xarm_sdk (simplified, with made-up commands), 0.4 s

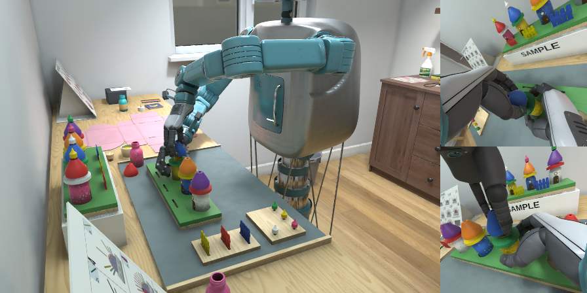R 494 84 62, 0 86 -50, 100 0 0, 50, tips 15 14 124, 21 79 126, 4 79 125. L 495 85 127, -3 5 -100, -65 -76 -2, 40, tips 16 -18 124, 21 -72 125, 5 -74 125. Base. Camera 753 1012 520, -37 -85 -37, -92 40 -1
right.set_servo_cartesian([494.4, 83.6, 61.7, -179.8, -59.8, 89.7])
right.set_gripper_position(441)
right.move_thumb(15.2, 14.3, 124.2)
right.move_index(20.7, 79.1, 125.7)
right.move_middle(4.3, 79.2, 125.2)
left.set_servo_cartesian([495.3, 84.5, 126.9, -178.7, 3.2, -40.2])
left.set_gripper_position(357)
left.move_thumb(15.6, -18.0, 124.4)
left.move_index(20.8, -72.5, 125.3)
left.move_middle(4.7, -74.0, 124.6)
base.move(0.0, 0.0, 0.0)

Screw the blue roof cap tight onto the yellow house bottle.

right.set_servo_cartesian([494.3, 83.8, 61.7, -179.8, -59.8, 89.7])
right.set_gripper_position(439)
right.move_thumb(14.9, 14.1, 124.2)
right.move_index(20.8, 78.6, 125.7)
right.move_middle(4.3, 79.0, 125.2)
left.set_servo_cartesian([495.4, 86.5, 121.6, -178.7, 3.2, -40.2])
left.set_gripper_position(223)
left.move_thumb(16.5, -35.9, 121.3)
left.move_index(20.1, -62.4, 123.3)
left.move_middle(5.1, -68.0, 122.8)
